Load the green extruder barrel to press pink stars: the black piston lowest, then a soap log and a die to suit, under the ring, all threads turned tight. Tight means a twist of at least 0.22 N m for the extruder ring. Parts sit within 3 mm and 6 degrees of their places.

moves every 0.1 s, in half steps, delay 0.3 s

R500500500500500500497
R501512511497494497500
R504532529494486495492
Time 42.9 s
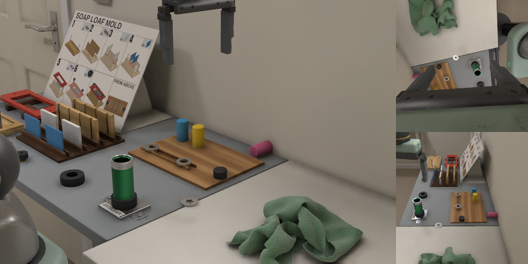C522 R500566504501600500418500443110e419502464

R507552548491478492500
R511564559488472490493
R510570563486470488500
R510572566487470487493
R510572566489470485500
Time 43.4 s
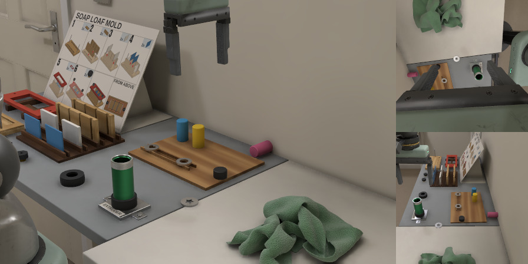C522 R502576513507600494428500431092e424503467

R510572566489468485492
R509570565492468485500
R509570565493470484493
R510570563493470484500
R511572564493470484492
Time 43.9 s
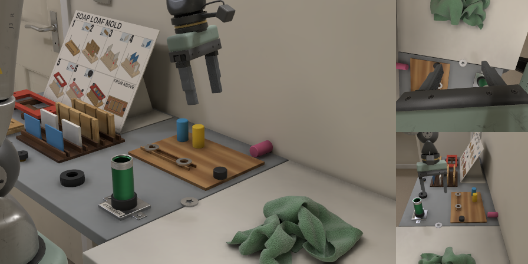C522 R504596532523597487451500413077e435505477

R511572564494468482500
R510570566497468482493
R511570561497470482500
R513572553497470482495
R519574542499470483500
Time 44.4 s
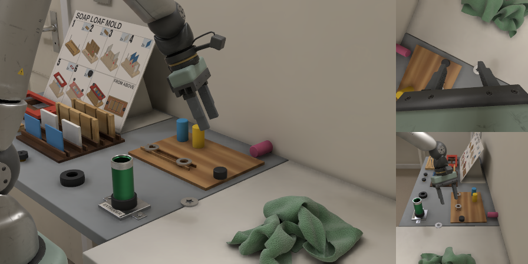C522 R507616550541591491479500402055e444511491

R526578532500470482500
R527572520500476484500
R522560508501484490500
R516538500502490494500
R507516501
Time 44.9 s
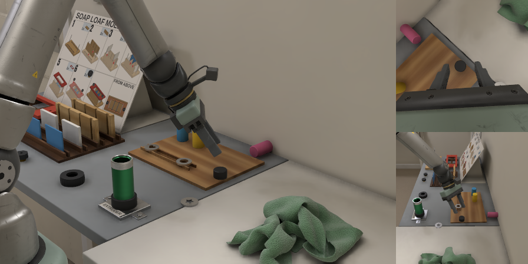C522 R512637561556583503506499400050e449520507

hold
R501498498
hold
hold
R500510500
R499518502
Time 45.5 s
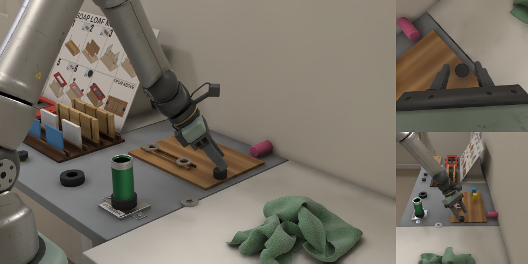C522 R514642561558581506510500401050e450523510

R499522502
R500520500
R500516500
R499510502
hold
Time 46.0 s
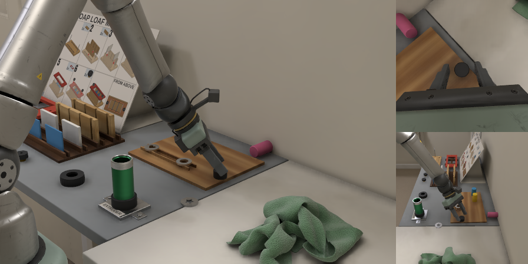C522 R514646561558581506510500401050e451525513

hold
R500500500500500500460
R500500500500500500460
R500500500500500500464
hold
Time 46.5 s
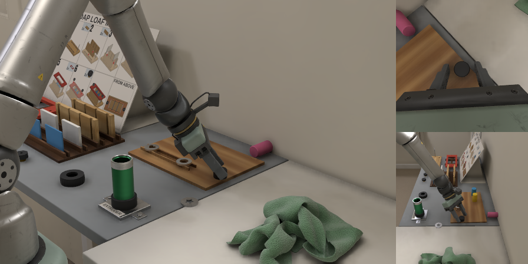C522 R514647561558581506510500401036e451526514

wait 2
R500474500500502500500
R497446497500506500500
R485428487500510500500
R470422480500514500500
R449428468500518500500
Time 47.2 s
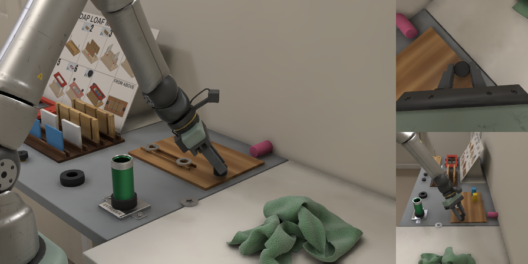C522 R513640561558581504507500400030e450523511

R435442459500520500500
R428458452499520502500
R423468449499520502500
R419474448498518499500
R419474448498516499500
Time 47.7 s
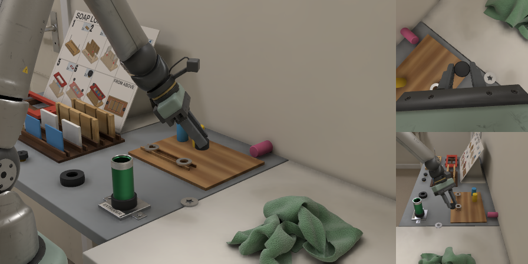C522 R499624552558581496492500400030e438512497

R419476448499516502500
R419478448499518502500
R422482450500518500500
R429492454500516500500
R447508463499512502500
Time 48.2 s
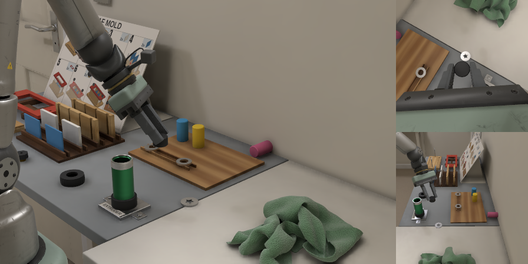C522 R477617537557581486476500403030e426505484

R464520478
R481516489500504500500
R494506495500502500500
R500500500
hold
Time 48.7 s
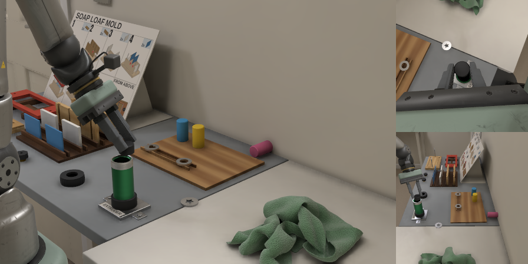C522 R464618528555581481467500405030e422504479

hold
hold
R493504505
R486506507
R489510504
R497512500
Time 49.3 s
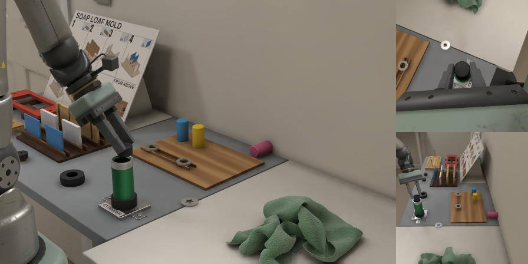C522 R464618528555581481467500406030e422504480

R500516500
R500518500
R500512500
hold
hold
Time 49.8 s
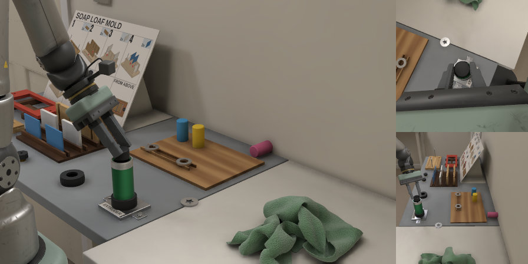C522 R462622529555581481467500405030e423505483

R500502500500500500518
hold
hold
hold
hold
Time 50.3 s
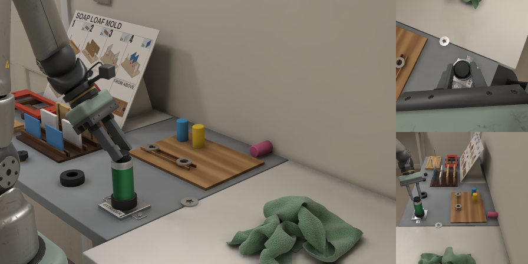C522 R462623529555581481467500405048e423505484

hold
R502472501502508504500
R508444506504518511500
R521440518509532518500
R535454530515544523500
R548470540516550524500
R555484549518550523500
